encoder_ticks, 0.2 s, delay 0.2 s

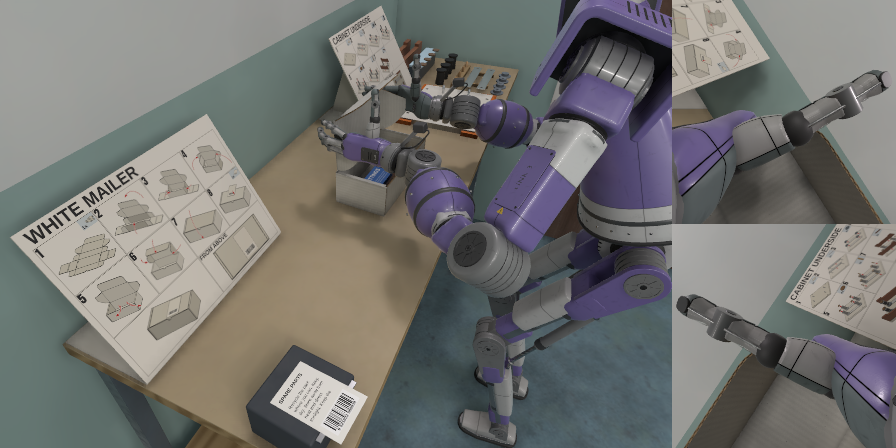R joints 16 16 -21 122 -36 -23 137, 506 -72 991, 68 73 4, 73 -68 0, 79, tips 123 19 42, 21 109 123, 4 116 124, -13 115 119. L joints 40 46 -53 120 127 42 3, 515 79 992, 62 -79 5, -79 -62 0, 79, tips 123 -19 41, 22 -108 123, 4 -117 124, -13 -115 119. Torso joints 444. Base. Camera 139 931 1455, 34 -70 -63, -90 -43 -1
2232,2227,1810,3438,1639,1783,3602,79,123,19,42,21,109,123,4,116,124,-13,115,119,2508,2567,1447,3415,3489,2531,2085,79,123,-19,41,22,-108,123,4,-117,124,-13,-115,119,444,0,0,2048

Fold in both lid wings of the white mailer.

2224,2132,1804,3421,1544,1770,3597,67,123,19,42,21,108,123,4,116,124,-13,115,119,2510,2502,1432,3410,3485,2600,2033,68,123,-19,41,21,-107,124,4,-117,124,-13,-114,119,444,0,0,2048
